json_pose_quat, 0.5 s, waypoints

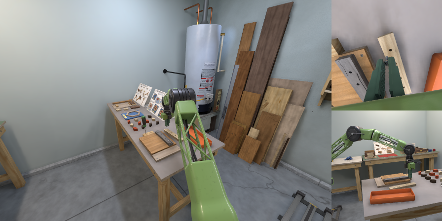R 1080 -35 70, -1 0 -100, 38 -92 -1, 10. Base. Camera 31 177 670, 91 -17 -38, -19 -98 0
{"arm": {"position": [1.080, -0.035, 0.070], "rotation": [0.002, -0.981, -0.194, 0.003], "gripper": 0.010}, "base": [0.000, 0.000, 0.000]}

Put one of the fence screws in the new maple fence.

{"arm": {"position": [1.086, -0.044, 0.056], "rotation": [0.001, -0.981, -0.194, 0.001], "gripper": 0.000}}
